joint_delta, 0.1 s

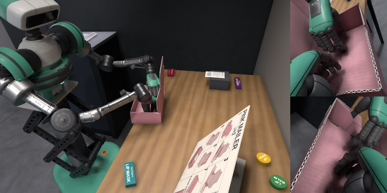R joints 55 9 -49 68 64 -75 -49, 523 49 19, 0 -5 -100, 5 100 -5, 32, tips 15 23 124, 21 70 125, 4 72 126, -12 71 122, -27 72 109. L joints 30 32 -16 91 70 -79 -47, 508 183 32, -3 -11 -99, -44 90 -8, 64, tips 15 -7 124, 21 -86 125, 4 -87 125, -13 -87 122, -27 -87 110. Torso joints 256. Base. Camera 752 -673 649, -26 78 -57, 96 25 -9

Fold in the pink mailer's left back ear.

R499493487475487505495507t500501500i500516502m500498500r500499500l500500500 L480518525501526488510484t500491500i500510500m500510500r500509500l499506499 T499 B500500500
